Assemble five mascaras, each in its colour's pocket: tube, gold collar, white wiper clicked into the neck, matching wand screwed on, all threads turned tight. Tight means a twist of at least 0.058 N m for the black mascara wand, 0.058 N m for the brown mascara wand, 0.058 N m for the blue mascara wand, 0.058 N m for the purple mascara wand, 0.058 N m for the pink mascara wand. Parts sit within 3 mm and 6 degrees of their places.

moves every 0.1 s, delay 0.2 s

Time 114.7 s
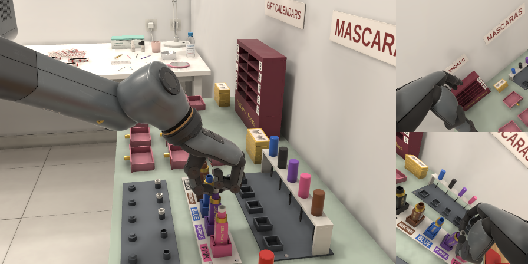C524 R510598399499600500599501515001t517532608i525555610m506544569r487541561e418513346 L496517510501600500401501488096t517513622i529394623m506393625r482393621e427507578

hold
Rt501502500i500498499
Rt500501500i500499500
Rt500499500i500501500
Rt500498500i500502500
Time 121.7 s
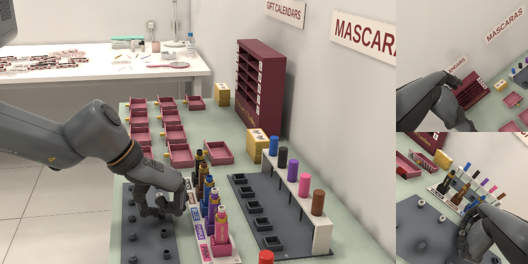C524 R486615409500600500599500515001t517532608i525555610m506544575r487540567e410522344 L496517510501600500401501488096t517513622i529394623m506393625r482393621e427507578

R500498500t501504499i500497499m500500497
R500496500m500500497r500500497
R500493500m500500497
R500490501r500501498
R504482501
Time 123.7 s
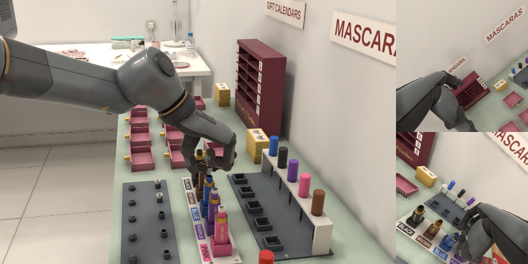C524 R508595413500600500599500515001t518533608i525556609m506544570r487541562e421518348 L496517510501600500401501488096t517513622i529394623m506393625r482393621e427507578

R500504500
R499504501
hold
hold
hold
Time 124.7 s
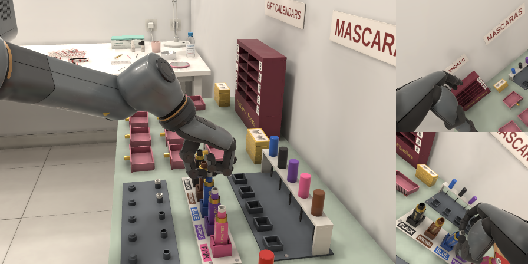C524 R508597413500600500599500515002t517532608i525556610m506544570r487541562e422519348 L496517510501600500401501488096t517513622i529394623m506393625r482393621e427507578

Rt500497500i500503500
Rt500492500i501510500m500500502r500500502
Rt500494500m500500504r500499503
Rt500497500m500500504r500499504
Rm500500503
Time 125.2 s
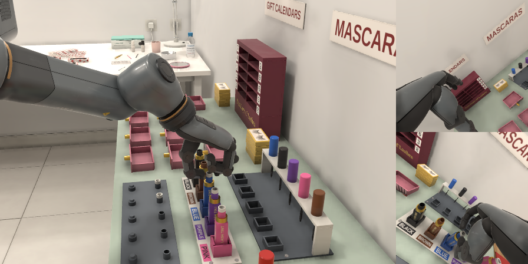C524 R508597413500600500599500515013t517525608i526565609m506544571r487541563e422519348 L496517510501600500401501488096t517513622i529394623m506393625r482393621e427507578

R500499500r500500502
Rm500500501
R497500501500500499500
R492502503500500497500
R488503505501500495500
R487503506501500495500
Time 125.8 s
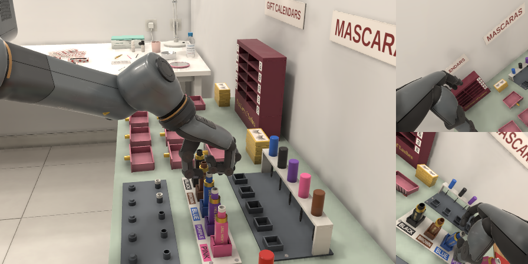C524 R507597413501600500599499515014t517525608i526568610m506544575r487540566e421519348 L496517510501600500401501488096t517513622i529394623m506393625r482393621e427507578

R490503505501500496500
R495504502
R499506500500500500500
R499508500
R498509499500500501500
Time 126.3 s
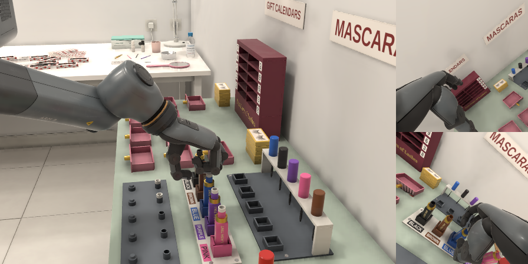C524 R503599415507600501599492515014t517525608i526568610m506544575r487540566e418521347 L496517510501600500401501488096t517513622i529394623m506393625r482393621e427507578

R497513498500500503500
R496517497499500504500m500500502
R496520496499501504500
R495523496500501505500m500500503
R494525495
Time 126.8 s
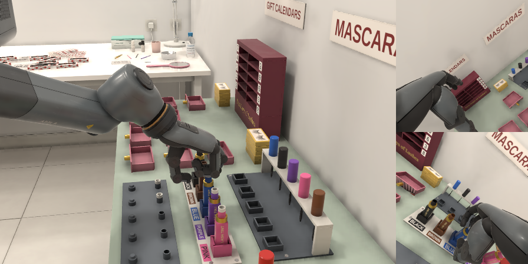C524 R503600415507600500598493516015t517525608i526568610m506544573r487540566e418522347 L495517510501600500401501488096t517513622i529394623m506393625r482393621e427507579

R494526495
hold
R503502499500500501500
Rm500499504 L505502498
Rm500499504
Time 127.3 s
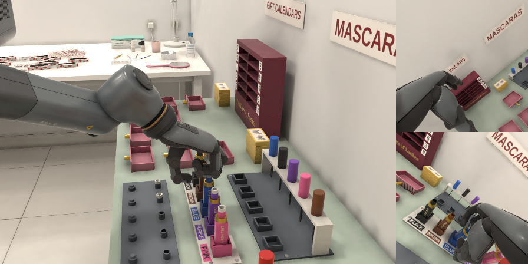C524 R503600415508600499598492516015t517525608i526568610m506545573r487540566e418523347 L495517510501600500401501488096t517513622i529394623m506393625r482393621e426507579

Rm500500503
hold
hold
hold
R494494501501500502500t500501500i500498499m500501500
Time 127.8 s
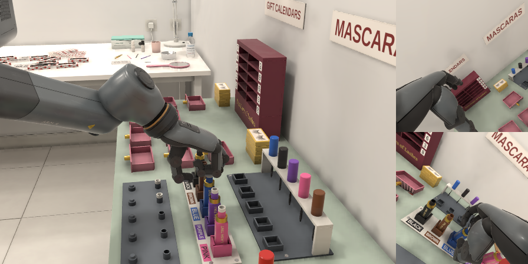C524 R503600415508600499598492516014t517525608i526568610m506543575r487540566e418523347 L496517510501600500401501488096t517513622i529394623m506393625r482393621e427507578

R485486505500500503500t500503499i500497498m500501498r500500498
R473494510500500503500i500497499m500499497r500500497
R462510514500500503500t500501500i500500501m500500501r500500501
R463525514500500503500i500501501m500500502r500500502
R471532511500500503500
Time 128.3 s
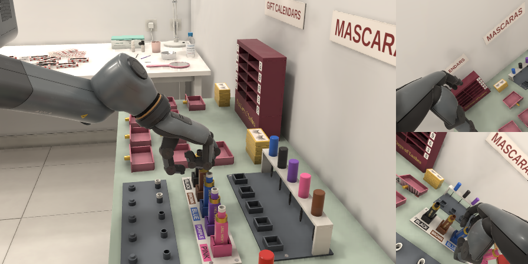C524 R495598418504600500599496516010t517527607i526565608m506543573r487540564e415521346 L496518510501600500401501488096t517513622i529394623m506393625r482393621e427507578

R483531506500500503500e498518504
R492524503501500503500e501512504
R497514502
hold
hold
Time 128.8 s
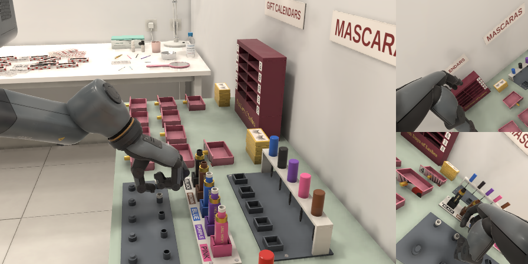C524 R484612423499600501599501515012t517527607i526566609m506544575r487540567e414529347 L496518510501600500401501488096t517513622i529394623m506393625r482393621e427507578

hold
R500504500
R500508500 L500500500
R499509500
R499507500
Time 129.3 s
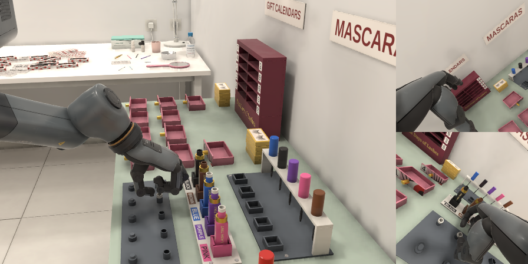C524 R483614423499600501599501516012t517527607i526566609m506544575r487540567e414530348 L496517510501600500401501488096t517513622i529394623m506393625r482393621e427507578

R500504500
hold
hold
hold
R500498499
